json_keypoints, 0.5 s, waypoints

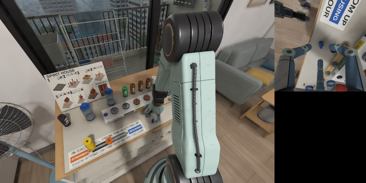R 296 -186 85, 1 0 -100, 95 -33 1, 54, tips 0 -35 147, 31 18 146, -30 18 146. Base. Camera 34 161 749, 56 -43 -71, -61 -79 0
{"arm": {"points": [294.7, -185.8, 205.4, 260.3, -173.9, 85.1, 330.7, -198.1, 85.6], "thumb": [0.0, -35.4, 147.0], "index": [30.5, 17.6, 146.1], "middle": [-30.3, 17.6, 146.1]}, "base": [0.0, 0.0, 0.000]}

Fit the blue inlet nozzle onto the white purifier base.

{"arm": {"points": [297.3, -187.1, 157.7, 270.6, -177.8, 37.6, 325.6, -196.7, 37.9], "thumb": [0.0, -26.7, 145.8], "index": [23.2, 13.9, 145.9], "middle": [-23.6, 14.0, 145.9]}}
